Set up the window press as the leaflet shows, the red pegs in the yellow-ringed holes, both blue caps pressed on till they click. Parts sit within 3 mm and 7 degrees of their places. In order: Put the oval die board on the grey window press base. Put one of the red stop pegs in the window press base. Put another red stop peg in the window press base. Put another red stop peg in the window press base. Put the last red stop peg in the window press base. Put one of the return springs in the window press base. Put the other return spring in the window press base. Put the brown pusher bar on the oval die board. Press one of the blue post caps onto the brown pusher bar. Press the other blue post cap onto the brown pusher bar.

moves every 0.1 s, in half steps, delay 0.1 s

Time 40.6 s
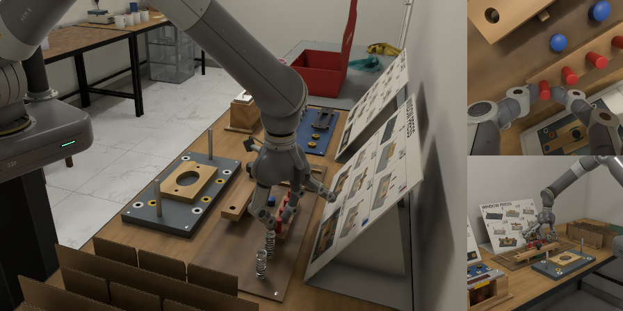C528 R525625419506600504582493557013t500481676i530624657m500517678r470625657e441498424

Rt500508497i500493506m500486494r500492506
R500490500t500508497i500491507m500486494r500491508
R500472500t500509497i500493506m500486495r500492506
R485452505500502500500i500495504r500492506
R456442515500506500500i500497502r500492506e453448524
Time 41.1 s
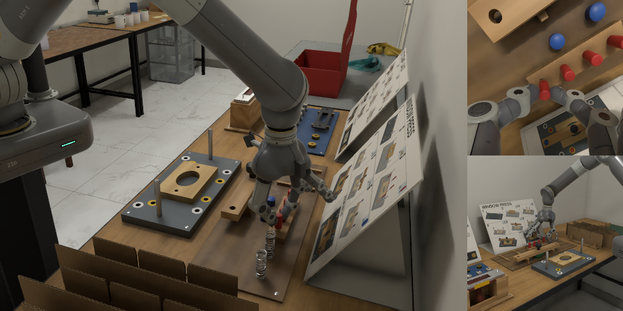C528 R525621419506600504582493557011t500481676i530611668m500515678r470615665e440497424

R429446524500510500500r500492505
R412460531500512500500i500498501r500492505
R404476534500514502500
R400484535500514502500r500494503
R401486537500514502500
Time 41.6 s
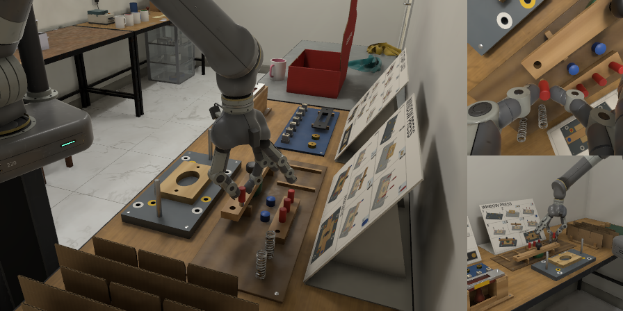C528 R503610427507600503587492548010t500481676i530604673m500515678r470604672e422481431

R399488537500514502500r500496502
R399490537500514502500r500495502
R400490535500514502500
R400494535503514504500
R401504537503514504500r500497501
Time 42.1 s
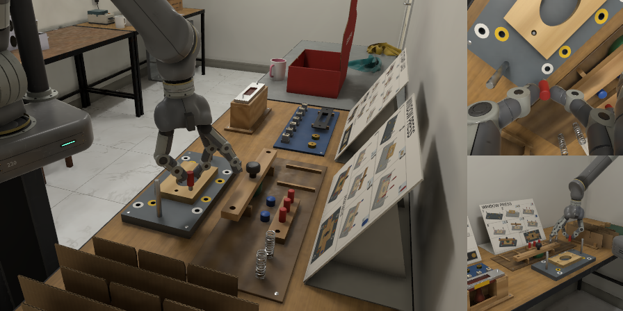C528 R472607438507600502594492534010t500481676i530603673m500515678r470596675e396468442

R410522533500514502500
R425546527500510502500
R448556517500506502500
R475552508500504502500
R492534503
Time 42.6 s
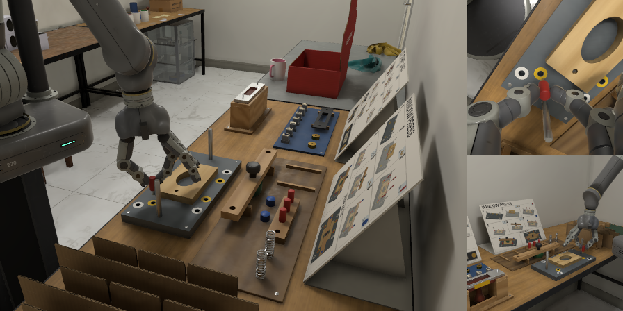C528 R454617443507600501596493526010t500481676i530603673m500515678r470594676e391467445

R500514500
R500502500
hold
hold
hold
R500504498
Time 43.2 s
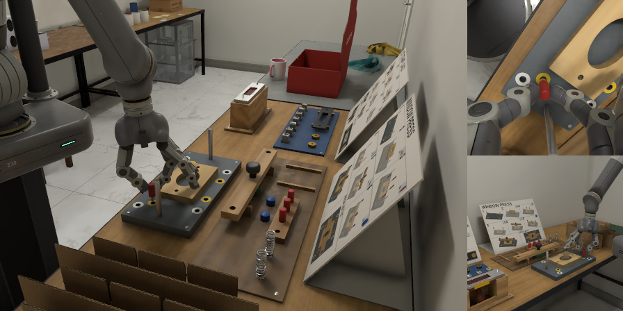C528 R454620444506600502596493526010t500481676i530603673m500515678r470594676e395468444

R502508498502500498500
R500510500
R498510500
R500510500
R500510500
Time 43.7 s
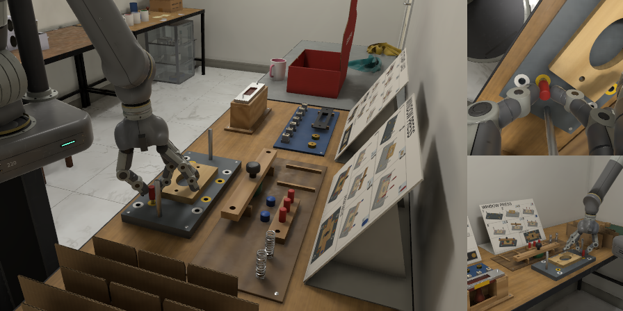C528 R454622444507600502596492526010t500481676i530603673m500515678r470594676e398469443

R500510500
R500512500
R500510500
hold
hold
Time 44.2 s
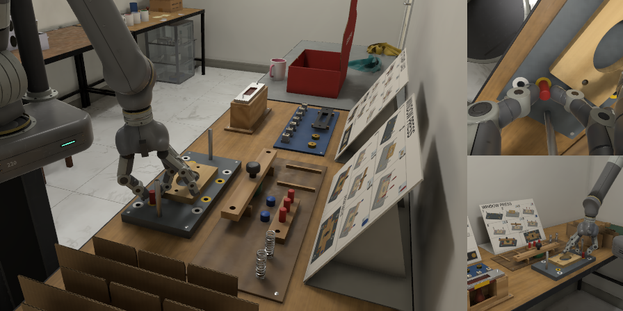C528 R454625444507600502596492526010t500481676i530603673m500515678r470594676e401470442

R500502500t500506498i500503498m500490496
Rt500502499i500501499m500497499
Rt500499500i500501500m500501500
Rt500498500m500502500
Rt500496500m500503500
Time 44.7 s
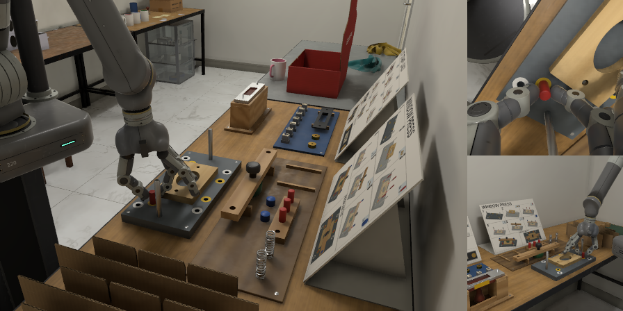C528 R454625444507600502596492526013t500480676i530602674m500517678r470594676e401470442

Rt500496500m500504500
Rt500496500i500502499m500504500r500504498
Rt500498500i500512492r500515492
Ri500515489m500502500r500517491
Rr500521487
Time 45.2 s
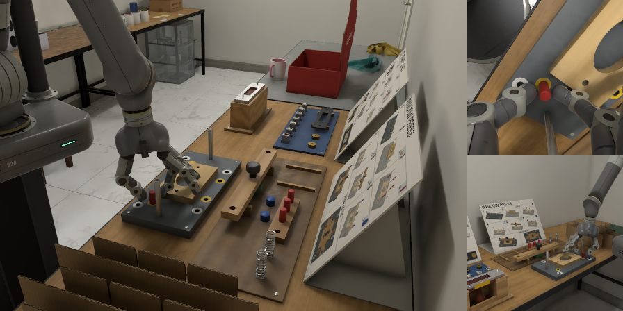C528 R454625444507600502596492526022t500476676i530610669m500521678r470603672e401470442

Ri500505496r500517488
R500498500i500505496r500512491
R500492500r500506495
R500476500i500505496r500503497
R506456497i500505496
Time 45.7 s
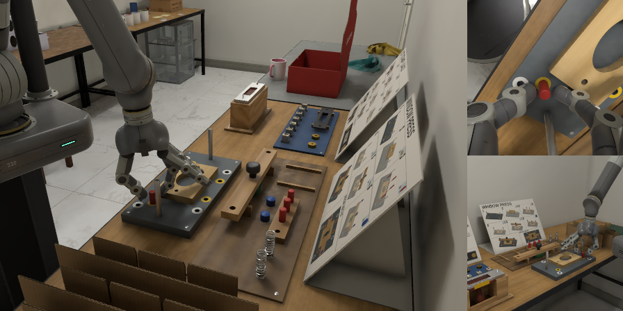C528 R454624444507600502596492526023t500476676i530617664m500522678r470623658e400470442

R525438494500496500500i500505496
R549434490500492502500i500505495
R574450484500490502500i500504496
R594472478498488500500i500505496
R602492477500488500500i500503497
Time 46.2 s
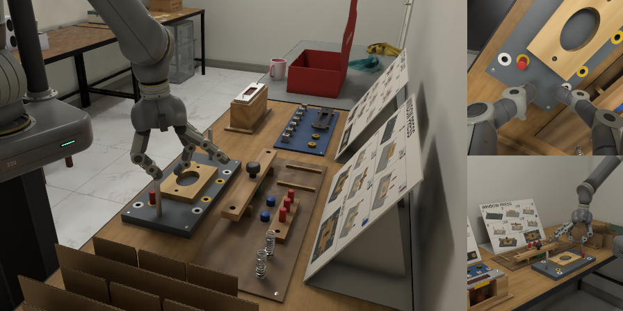C528 R467609441507600502594492532023t500476676i530620661m500522678r470624657e393468444

R604502479500486500500i500504496
R602504479500486500500
R602506479500486500500
R602508477500486498500
R602508477500488498500
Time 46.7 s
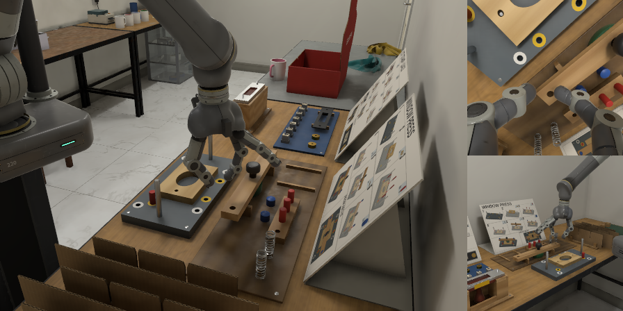C528 R496610435505600504589494544023t500476676i530625657m500522678r470624657e414476436

R600508479500488498500
R598512480500486498500
R594520480500486498500
R582528482500490498500
R553532489498494498500
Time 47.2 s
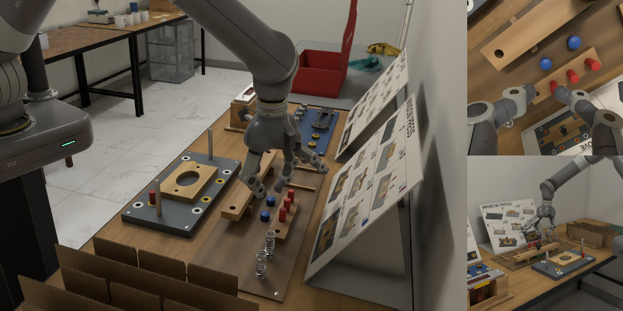C528 R523614429505600504583494555023t500476676i530625657m500522678r470625657e435490429

R526530496499496496500
R508518499499498496500
hold
hold
hold
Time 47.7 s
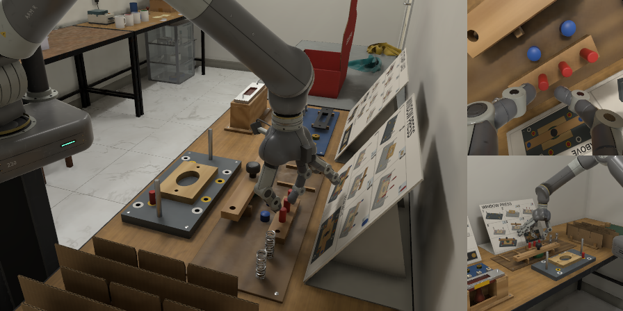C528 R529619428506600504582493557023t500476676i530625657m500522678r470625657e441497428

hold
R498510500
R498520500
R498524498
R498522498t500504500m500496500
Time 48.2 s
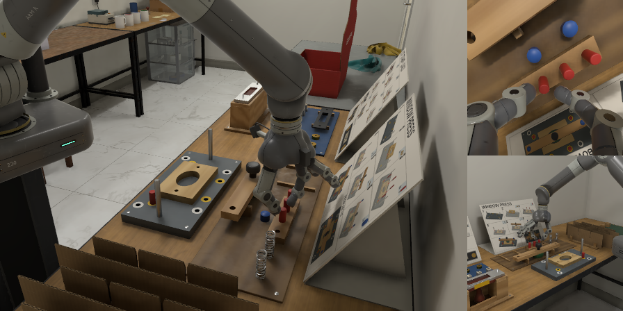C528 R528622428506600504582493557023t500476676i530625657m500522678r470625657e442497428

R500514500t500505500m500495500
R500508500m500495500
Rt500505500m500495500
Rt500501500m500498499
R500500500t500504498i500497503m500493497r500497503
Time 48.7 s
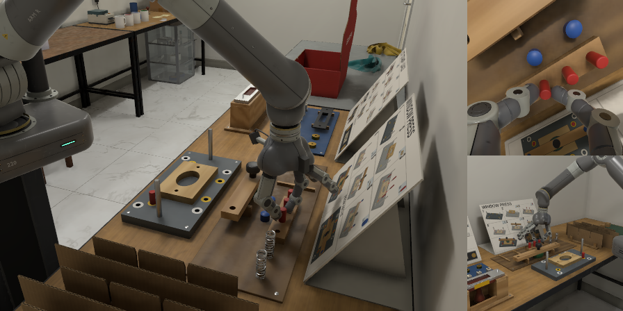C528 R528625428506600504582493557013t500481676i530625657m500517679r470625657e443499428

Rt500507497i500493506m500487495r500494505
R500496500t500509496i500493506m500486494r500493506
R500482500i500492506m500486495r500492506
R496464503i500492506r500492506
R477450510500492500500i500492506r500492506
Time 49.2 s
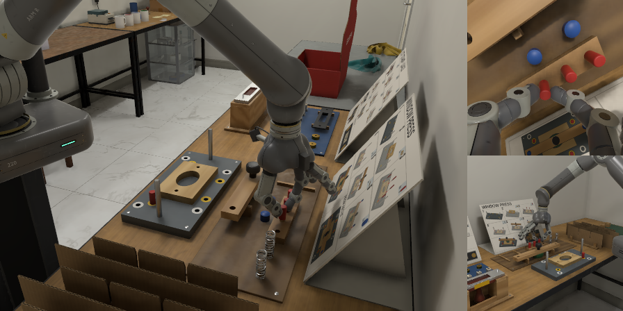C528 R528621429506600504582493557011t500482675i530615665m500516677r470615664e442497428

R453444520500484500500t500508497i500492505r500492505
R432452532500480500500i500492505r500492505
R419466540500474502500i500492505r500492505
R413480541500472502500i500492505r500492505
R410488541500472502500i500492504r500492504
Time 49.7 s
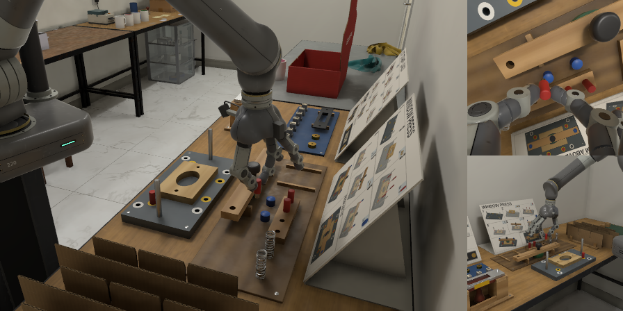C528 R512610436506600505570493571010t500482675i530604672m500516678r470604672e429485430

R408496544500472502500
R412506543500472502500r500495502
R423526535500474502500i500496501r500496502
R438542529500480502500
R464544518500488502500
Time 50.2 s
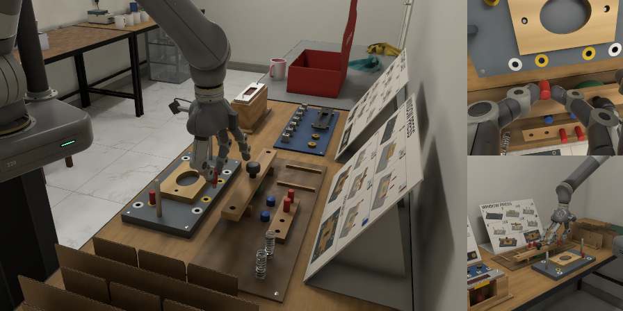C528 R487615447504600506548493588010t500482675i530594676m500516678r470595676e414476434

R485538509
R496522501
hold
hold
hold
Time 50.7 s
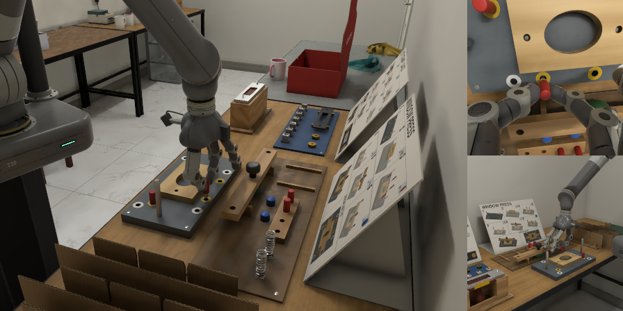C528 R485620448503600506546493588010t500482675i530594676m500516678r470594677e417477434

R500500500
R500502500502500500500
R498506500
R498510498
R500510500
R500510500
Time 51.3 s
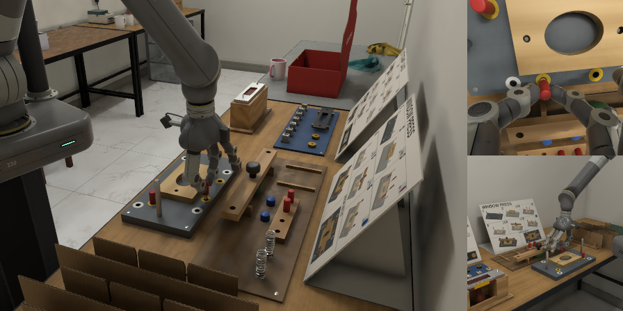C528 R485621448503600507546493588010t500482675i530594676m500516678r470594677e418478433

R500510500e509504505
R500512500e509504505
R500512500e508506501
R500510500e506506499
R500506500e504502499
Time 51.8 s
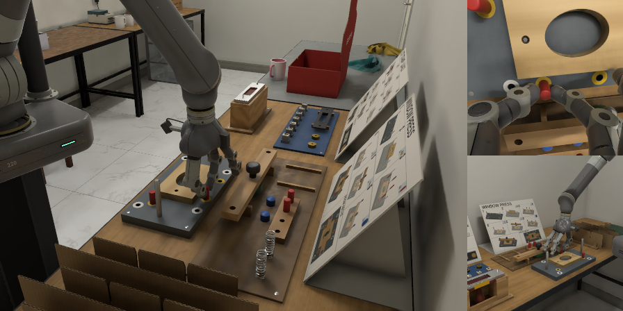C528 R485625448503600507546493588010t500482675i530594676m500516678r470594677e420479433

Re502500500
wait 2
Rt500505498m500491497
Rt500501499m500498499
R500502500t500499500m500501500
Rt500498500m500502500
Rt500497500m500503500
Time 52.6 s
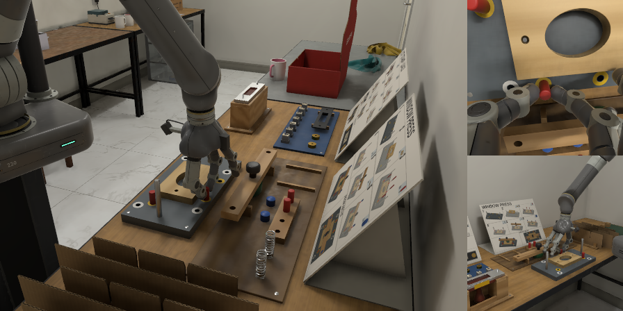C528 R485625448503600507546493588013t500481675i530594676m500517678r470594677e421480433

R500500500t500497500m500503500
Rt500497500i500504498m500503500r500504498
Ri500515493m500503500r500516491
Ri500522488r500520489
R500498500i500519488r500520488
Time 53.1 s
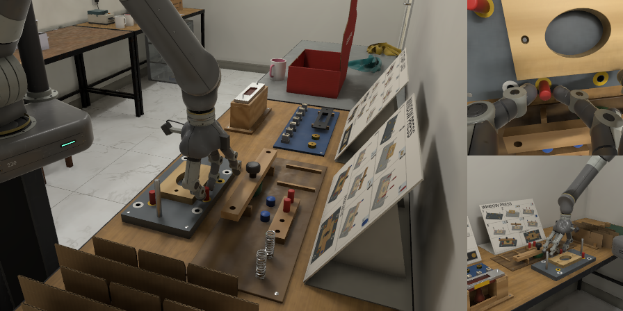C528 R485625448503600507546493588021t500477675i530603672m500521678r470603672e421480433

R500490500i500515489r500515489
R500474500t500499500i500510492r500510492
R504452497
R515430495500504500500i500504497r500503497
R535422492500510502500r500501499
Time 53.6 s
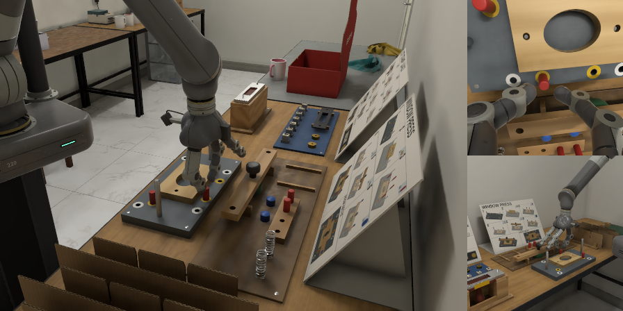C528 R486617448504600506547493588023t500476675i530623658m500522678r470624658e417477434

R562438486500518502500r500501499
R586464480500526500500r500504496
R598492478500530500500r500503497
R602510477500530500500r500503497
R600522477500528500500r500504497
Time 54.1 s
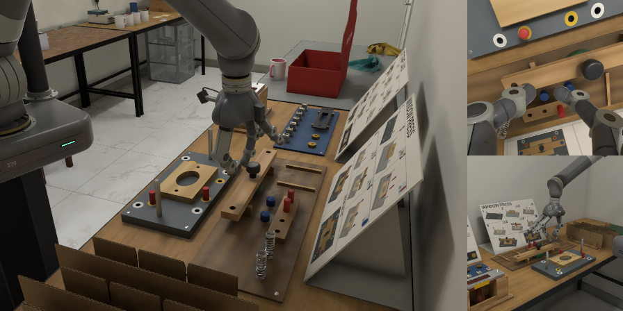C528 R507606443504600506565493576023t500476675i530625657m500522678r470622659e420479434

R596530478500528500500
R590536479498526498500r500502498
R576540481497522496500
R547542490500514498500
R521534494500506498500
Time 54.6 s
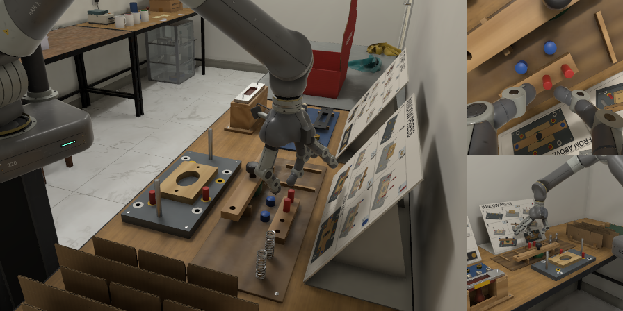C528 R531617438504600504581494558023t500476675i530625657m500522678r470625657e443497432

R506518499
hold
hold
hold
R502510498
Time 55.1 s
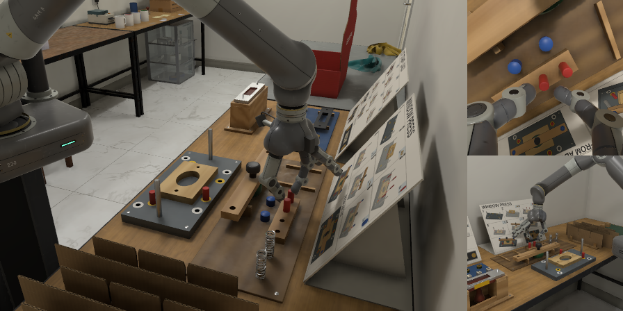C528 R532619438505600504582493557023t500476675i530625657m500522678r470625657e444498432

R502520498
R500526500
R500522500t500503500m500496500
R500516500500500498500
R500508500t500504500m500496500
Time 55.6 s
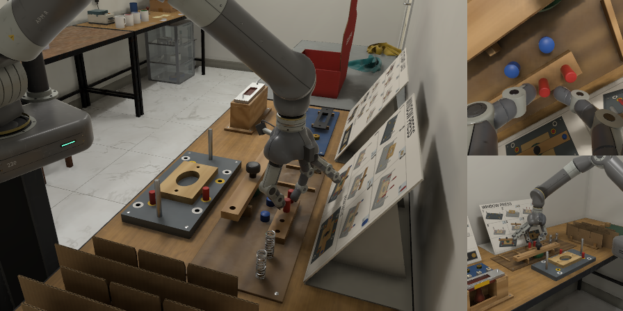C528 R532624438506600504582493557020t500477675i530625657m500520678r470625657e446500432

Rt500503500m500496500
Rt500503500m500496500
Rt500503500
Rt500501500m500498499
R500498500t500504499i500498502m500493497r500496503
R500482500t500507497i500493506m500487494r500493506
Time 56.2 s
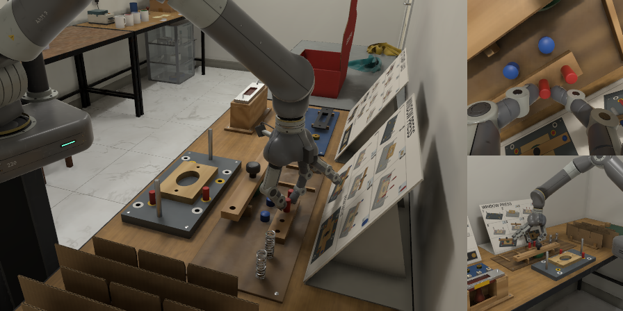C528 R532625438506600504582493557013t500480676i530624657m500516678r470624658e446501432

R498460500t500508497i500491508m500486495r500493506
R489436508500496500500t500509497i500491507r500492506
R477420518500490500500i500492506r500492506
R457422534500482502500i500493505m500487495r500492506
R441436548500474502500i500497502r500492505
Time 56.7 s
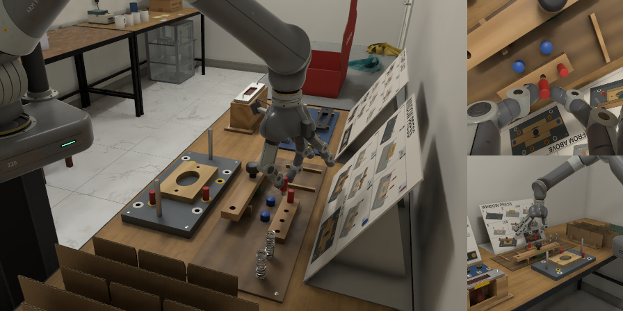C528 R528609441507600504578492562011t500481675i530610669m500515678r470613666e439493433

R431456558500468502500r500492505
R423472563500464502500r500492505
R421486564500464502500r500492505
R421500564500464502500
R423520563500466502500
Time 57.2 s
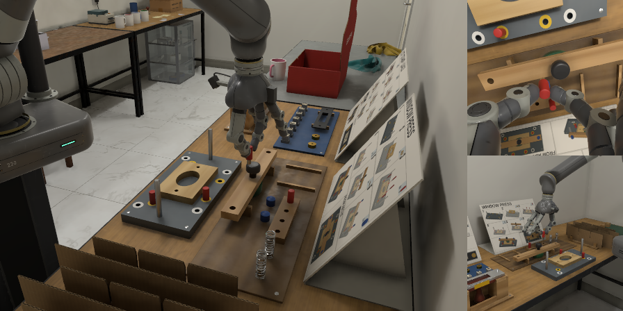C528 R508600457505600506555493583010t500481675i530606672m500515678r470601674e423480437

R429540558500470502500
R448560543500476502500
R466572528500484502500
R482566515500492500500
R493548505
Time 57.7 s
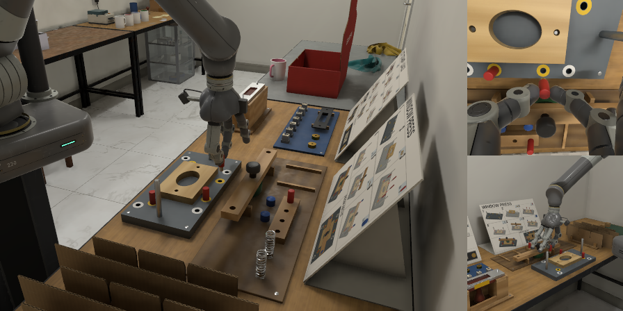C528 R493615469502600506535494594010t500481675i530606672m500515678r470599675e422479440

R498524500502500500500
hold
hold
hold
R500500500
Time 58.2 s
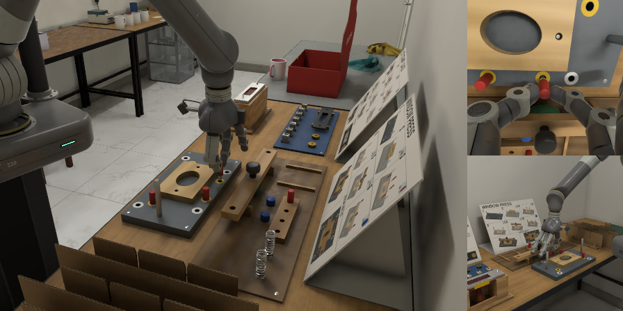C528 R493620469503600507534493594010t500481675i530606672m500515678r470599675e425481440

R500504500498500502500
R500508500
R500510502
R500510500
R500510500
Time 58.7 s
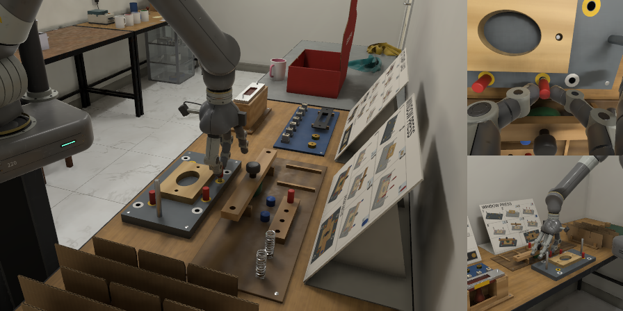C528 R493622469502600506534494594010t500481675i530606672m500515678r470599675e427482440

R500510500
R500510498
R500512498
R500510500
hold
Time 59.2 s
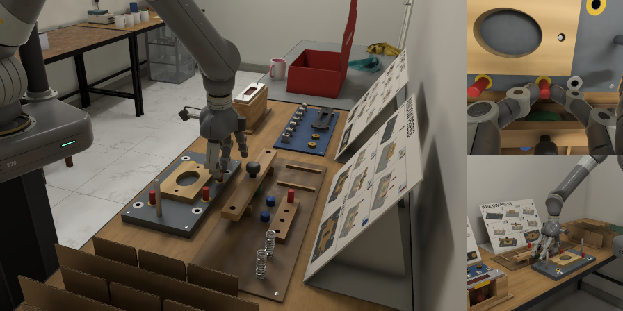C528 R493625469502600506534494594010t500481675i530605672m500515678r470599675e429484440

hold
hold
Rt500505498i500501499m500492497
Rt500501500i500501500m500499500
Rt500499500m500501500
Rt500497500i500502499m500502500
